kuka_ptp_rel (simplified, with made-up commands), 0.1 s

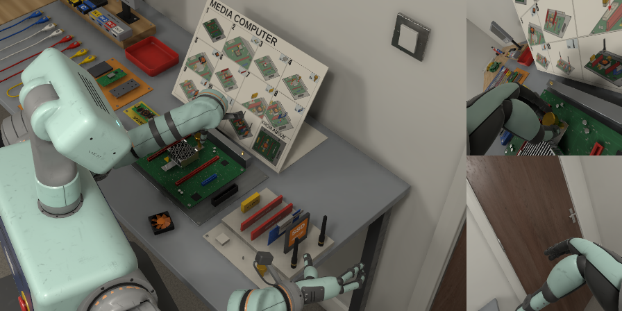R joints 1 13 -12 144 11 -72 111, 439 -176 257, 72 60 -34, 67 -74 11, 81, tips 13 -10 103, 18 89 104, 3 90 105. L joints 23 27 -3 96 49 -147 144, 457 416 65, 1 0 -100, -5 -100 0, 18, tips 13 -22 104, 18 -52 105, 3 -52 105. Torso joints 289. Base. Camera -85 -733 1306, 34 61 -72, 88 -48 1

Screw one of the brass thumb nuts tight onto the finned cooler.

R: PTP_REL {A1 0.00, A2 -0.05, A3 -0.07, A4 0.05, A5 -0.07, A6 -0.06, A7 -0.01}
L: PTP_REL {A1 -1.78, A2 5.07, A3 -3.55, A4 2.77, A5 0.84, A6 7.28, A7 -6.61}
L: GRIP(1.9)
L: SET_thumb({thumb_x 0.0, thumb_y -1.1, thumb_z -0.1})
L: SET_index({index_x 0.3, index_y 1.4, index_z -0.3})
L: SET_middle({middle_x 0.0, middle_y 1.4, middle_z -0.3})
